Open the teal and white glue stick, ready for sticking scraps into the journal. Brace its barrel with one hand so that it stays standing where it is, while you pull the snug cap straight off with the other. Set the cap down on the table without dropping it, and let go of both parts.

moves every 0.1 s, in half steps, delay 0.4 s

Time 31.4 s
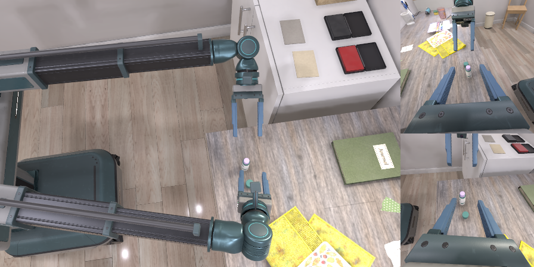C567 R527728318508561579599500490051e496689272 L524721344500550413400500500060e499689395

hold
hold
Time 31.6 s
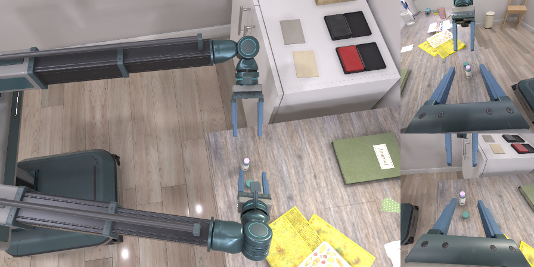C567 R527728318508561579599500490051e496689272 L524721344500550413400500500060e499689395

hold
hold
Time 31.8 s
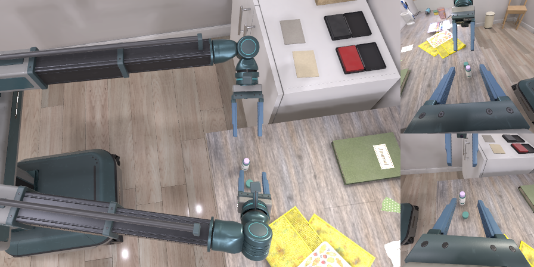C567 R527728318508561579599500490051e497689272 L524720344500550413400500500060e499689395

done
